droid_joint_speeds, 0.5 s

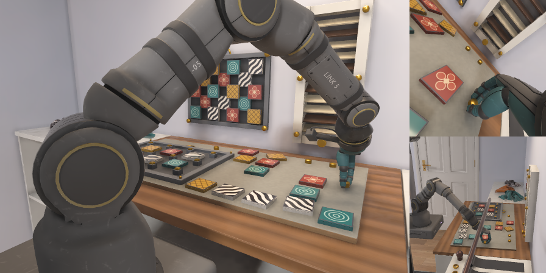R joints 32 39 4 85 35 27 -57, 575 -216 29, 1 0 -100, 100 0 1, 12, tips 13 26 105, 18 50 105, 3 51 106. Torso joints 478. Base. Camera -114 -268 270, 82 53 -21, 54 -84 -1

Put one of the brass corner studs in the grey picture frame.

[-0.40, -0.52, -0.07, 0.61, -0.14, -0.22, 0.41, 1.00, -0.002, -0.009, 0.004, -0.001, 0.005, 0.001, 0.000, 0.000, 0.000, 0.000, 0.000, 0.000, 0.000]
